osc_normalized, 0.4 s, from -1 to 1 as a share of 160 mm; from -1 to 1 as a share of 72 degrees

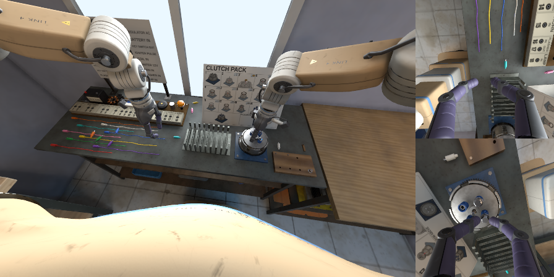R 445 -142 928, 0 0 -100, -92 39 1, 15, tips 0 -16 146, 0 16 147. L 373 249 991, 0 0 -100, 100 0 0, 23, tips 0 20 146, 0 -20 147. Base. Head 8 57. Camera 88 10 1430, 53 8 -84, 14 -99 0

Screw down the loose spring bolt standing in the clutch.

[-0.003, 0.001, 0.001, 0.003, -0.009, 0.695, 0.76, 0.000, 0.000, 0.000, 0.000, 0.000, 0.000, 0.000, 0.002, -0.001, 0.000, 0.000, 0.000, 0.63, 0.000, 0.000, 0.000, 0.000, 0.000, 0.000, 0.000, 0.000, 0.000, 0.000, 0.000]
